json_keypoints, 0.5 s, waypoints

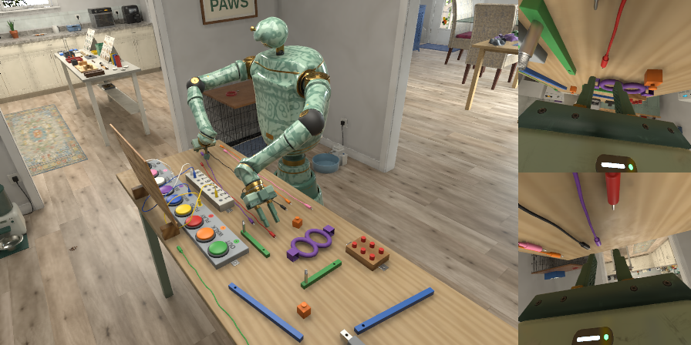R 427 -235 56, -11 -74 -66, 99 -14 -1, 30. L 504 481 57, 2 71 -71, -100 4 2, 33. Base. Camera 1063 1287 836, -47 -73 -50, -82 57 -6
{"right": {"points": [439.7, -145.9, 135.2, 402.1, -231.6, 56.1, 451.9, -238.4, 55.8]}, "left": {"points": [502.2, 396.7, 141.9, 477.9, 482.6, 57.6, 530.3, 480.3, 56.5]}, "base": [0.0, 0.0, 0.000]}

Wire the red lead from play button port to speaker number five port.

{"right": {"points": [481.5, -88.8, 147.5, 442.7, -158.5, 54.4, 492.1, -167.4, 54.0]}, "left": {"points": [502.4, 397.1, 141.6, 477.9, 482.9, 57.2, 530.4, 480.7, 56.1]}, "base": [0.0, -0.1, 0.000]}
